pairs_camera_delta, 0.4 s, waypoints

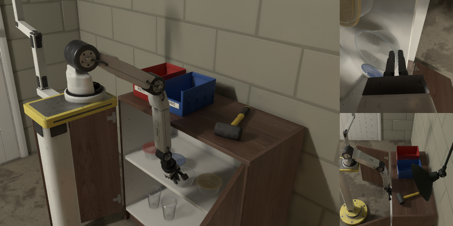R 32 317 1633, 31 72 62, -60 65 -46, 8. Camera 1477, 1 -90 -43

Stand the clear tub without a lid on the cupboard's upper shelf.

position x=+0 y=+0 z=+0 rotation rx=-0.1 ry=+0.0 rz=+0.0 grip=+20
